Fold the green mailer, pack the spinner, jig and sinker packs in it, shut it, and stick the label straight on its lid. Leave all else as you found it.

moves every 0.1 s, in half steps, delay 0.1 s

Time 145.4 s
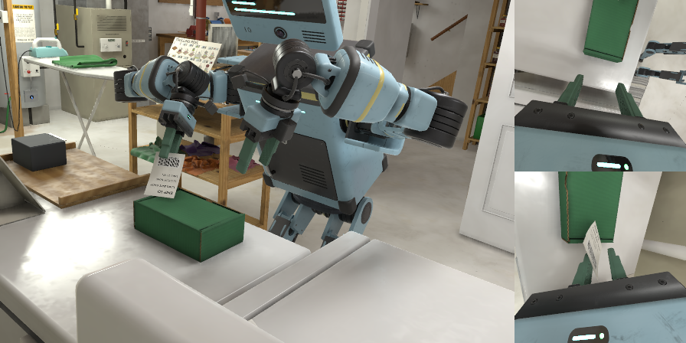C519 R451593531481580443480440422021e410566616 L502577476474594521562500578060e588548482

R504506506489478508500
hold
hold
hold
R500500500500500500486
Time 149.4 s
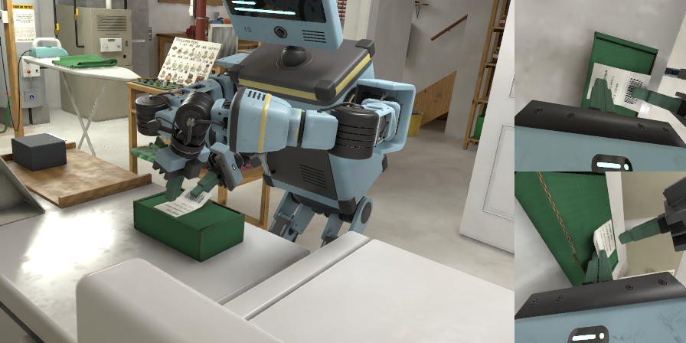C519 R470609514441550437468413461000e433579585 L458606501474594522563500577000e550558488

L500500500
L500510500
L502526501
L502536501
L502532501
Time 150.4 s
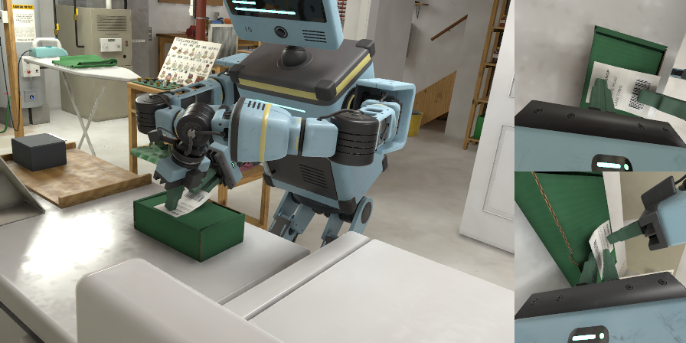C519 R470607514441550437468413461012e433578585 L459612501473594522563500577000e551562487

R513486518
R523478529
R530474535e511482487
R506474541506500496500e490456502
R471474555514498489500e454430535 L500510500
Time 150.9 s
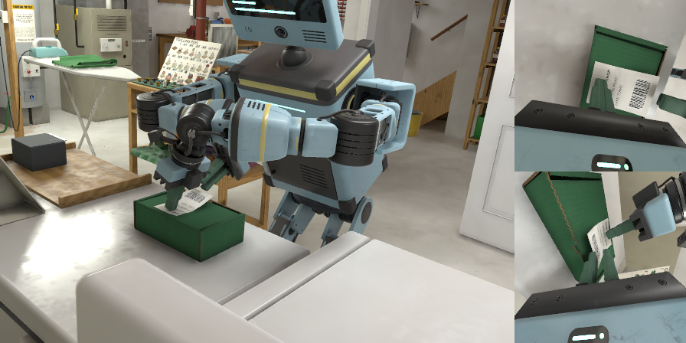C519 R475603520441550436468414461012e434577583 L459612501473594522563500577000e551562487

R439474561520498481540e428414569 L500504500
R422476558521498479540e423408592 L500492500
R417478550522498478540e427424607 L513486515e511484496
R416478548522498478530e435458613 L533492541e528484489
R415478545521498479500e445484611 L538504545
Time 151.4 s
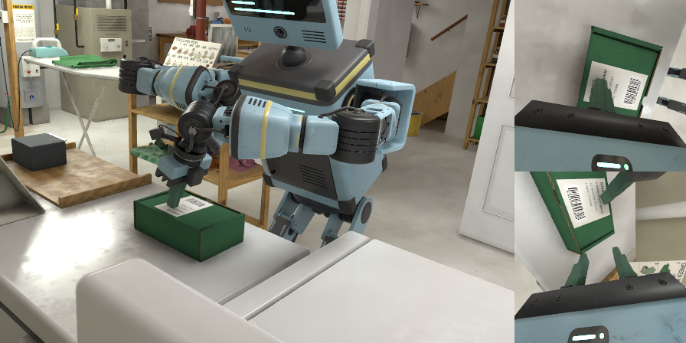C519 R457596535453570446456429446052e418556602 L461611503474594522563500577000e551560487

R414480542521498479500e457494606 L522518524
R431484531515498483500 L504518504
R465492516 L500512500
R492500503503500499500 L500502500
L500490500
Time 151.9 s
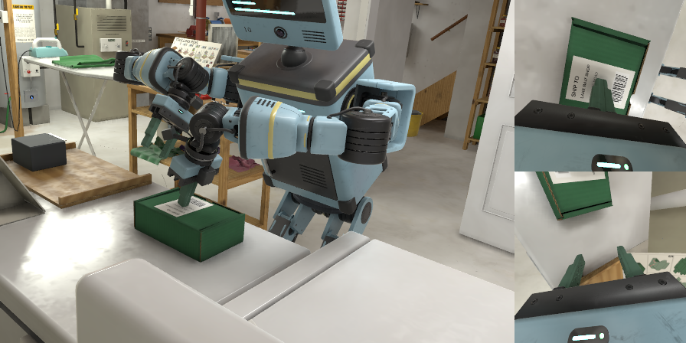C519 R441592543464582455448443437060e408554625 L465612508473594522563500577000e556560485

L513486515
L533492541
L540506546
R502500501 L522518527
L504520506
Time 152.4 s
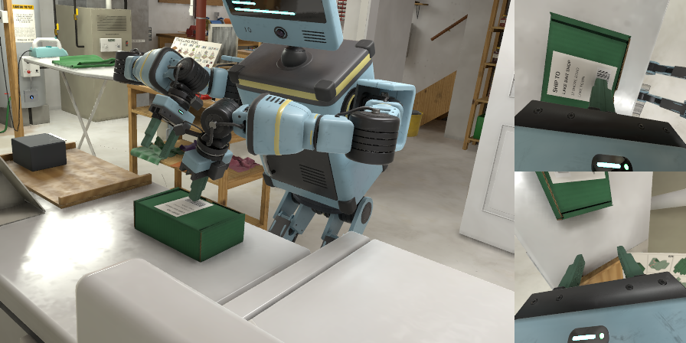C519 R441592543464582456448443437060e408554624 L471612515473594522563500577000e560559484

L498510499
L498502499
L498490499e499484502
L503462495e504472502
L511428487
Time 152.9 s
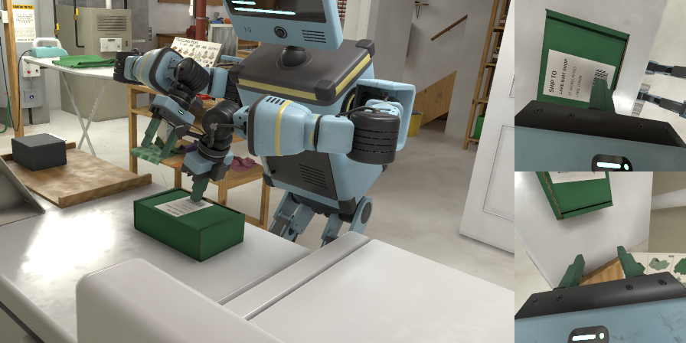C519 R441592543464582456448443437060e409554624 L471611515474594522563500577000e560559484

L523418471500500500540
L533424452500500500540
L540436437500500500540
L544444430500500500540
L544448428500500500531e544480497
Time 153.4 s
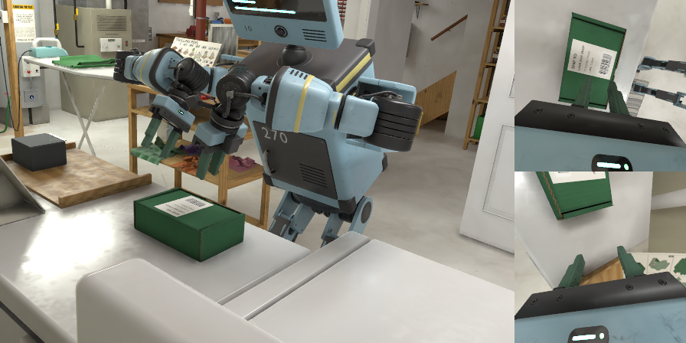C519 R441592543464582456448443437060e409554624 L479592504473594522563500578036e568552483

L544450428e538478499
L544448428
L544450430498502499500
L534458445
L518482473
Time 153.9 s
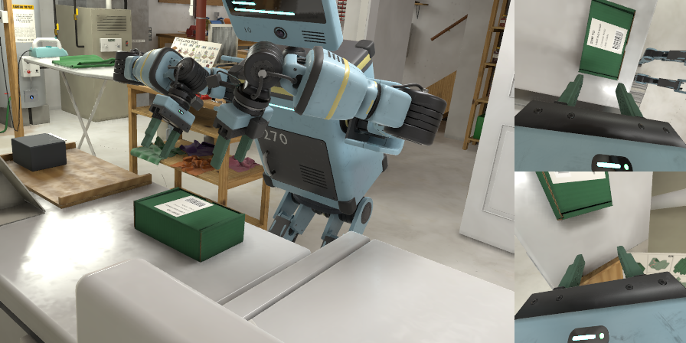C519 R441592543464582456448443437060e408554624 L490578485473594522564500577060e578548482

hold
hold
hold
hold
hold
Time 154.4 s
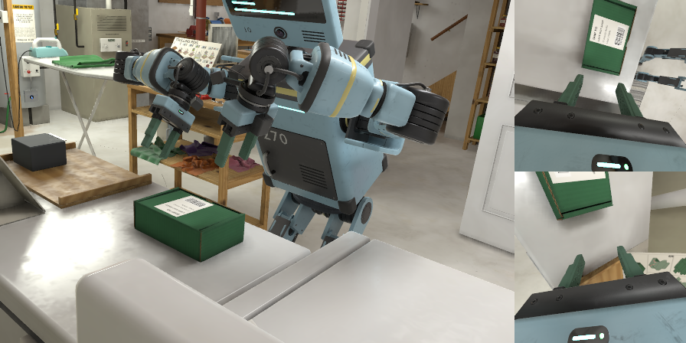C519 R441592543464582456448443437060e408554624 L492577483474594522564500577060e579547482

hold
hold
hold
hold
hold
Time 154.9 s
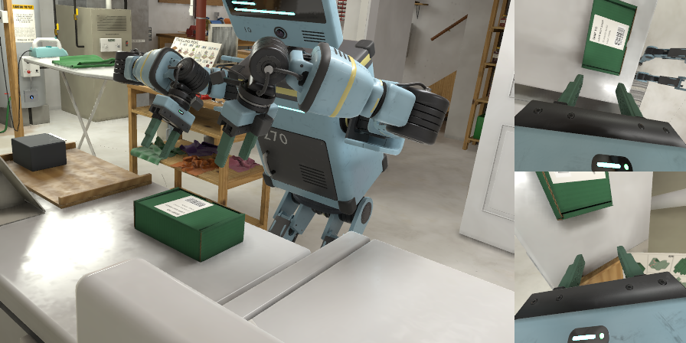C519 R441592543464582456448443437060e408554624 L492577483474594521564500577060e579547482

done
